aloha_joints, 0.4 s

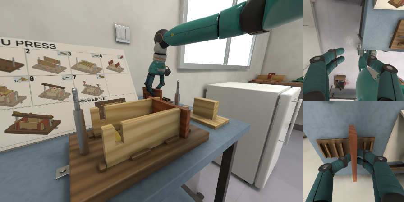R joints 92 75 -69 74 -91 73 112, 637 -405 74, 26 0 -97, 1 100 0, 5, tips 0 -11 144, 12 11 146, -12 11 146. L joints 111 85 -51 120 -61 108 -22, 375 243 273, 0 0 -100, 0 -100 0, 44, tips 0 31 146, 12 -30 147, -12 -30 147. Torso joints 419. Base. Head -36 15. Camera 177 -55 179, 78 -57 -26, -59 -81 0
[1.939, 1.483, -0.888, 2.093, -1.060, 1.893, -0.379, 0.35, 0.000, 0.031, 0.146, 0.012, -0.030, 0.147, -0.012, -0.030, 0.147, 1.612, 1.314, -1.203, 1.290, -1.588, 1.270, 1.948, 0.04, 0.000, -0.011, 0.144, 0.012, 0.011, 0.146, -0.012, 0.011, 0.146, 0.419, 0.000, 0.000, 0.000, -0.629, 0.261]

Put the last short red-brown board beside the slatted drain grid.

[1.937, 1.483, -0.889, 2.094, -1.061, 1.891, -0.378, 0.35, 0.000, 0.032, 0.146, 0.012, -0.030, 0.147, -0.012, -0.030, 0.147, 1.688, 1.421, -1.180, 1.405, -1.497, 1.361, 1.786, 0.00, 0.000, 0.026, 0.117, 0.012, -0.020, 0.127, -0.012, -0.022, 0.127, 0.420, 0.000, 0.000, 0.000, -0.629, 0.261]
